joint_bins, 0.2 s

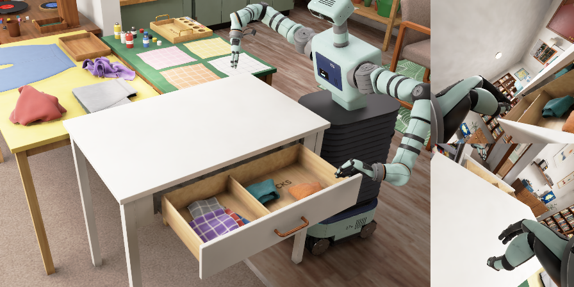R joints 79 99 -46 119 133 -69 8, 482 -252 973, 0 0 -100, 60 80 0, 40, tips 13 13 105, 18 66 105, 4 65 105. L joints 89 112 -129 87 38 81 14, 471 540 875, 70 -39 -60, -56 24 -80, 0, tips 12 -36 104, 17 -43 105, 3 -42 105. Torso joints 132. Base. Camera 1420 1540 1853, -36 -76 -55, -91 41 2

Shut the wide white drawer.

129 128 128 128 129 127 128 126 128 128 128 128 128 128 128 128 128 88 111 141 97 119 181 110 0 128 128 128 128 128 128 128 128 128 127 128 128 128
